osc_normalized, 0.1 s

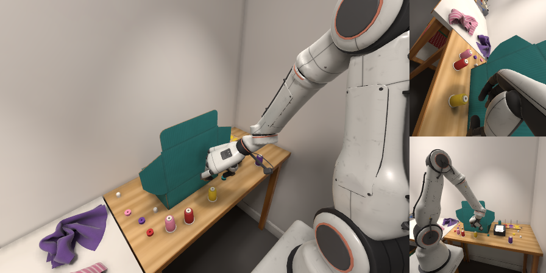R 511 -83 102, 35 -16 -92, 42 91 1, 24, tips 24 35 154, 24 98 157, 9 62 105, -14 57 94, -30 55 84. Base. Camera 97 321 675, 66 -54 -53, -64 -77 -1

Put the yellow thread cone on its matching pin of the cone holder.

[-0.007, 0.052, -0.024, 0.000, 0.006, 0.010, 0.65, 0.000, 0.000, 0.000, 0.000, 0.000, 0.000, 0.000, 0.000, 0.000, 0.000, 0.000, 0.000, 0.000, 0.000, 0.000, 0.000, 0.000, 0.000]
